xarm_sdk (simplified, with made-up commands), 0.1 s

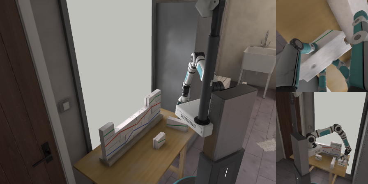R 545 -159 114, -15 23 -96, 82 57 0, 44, tips 0 -31 146, 99 -32 140, 16 25 146, -16 25 146, -100 -33 140. Base. Camera -742 904 1141, 81 -37 -45, -43 -90 -3
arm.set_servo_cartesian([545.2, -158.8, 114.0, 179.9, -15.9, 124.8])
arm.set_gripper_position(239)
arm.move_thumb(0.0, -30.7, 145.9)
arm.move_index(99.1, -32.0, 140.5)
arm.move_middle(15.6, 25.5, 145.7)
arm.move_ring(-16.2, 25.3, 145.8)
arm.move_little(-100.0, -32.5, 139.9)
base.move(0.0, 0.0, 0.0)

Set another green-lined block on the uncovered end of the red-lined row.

arm.set_servo_cartesian([541.9, -138.5, 176.1, 179.9, -15.9, 124.9])
arm.set_gripper_position(159)
arm.move_thumb(0.0, -1.9, 130.0)
arm.move_index(97.1, -32.0, 141.5)
arm.move_middle(6.6, 2.5, 133.7)
arm.move_ring(-6.2, 3.3, 133.8)
arm.move_little(-99.0, -32.5, 139.9)
base.move(-0.2, 0.1, 0.0)
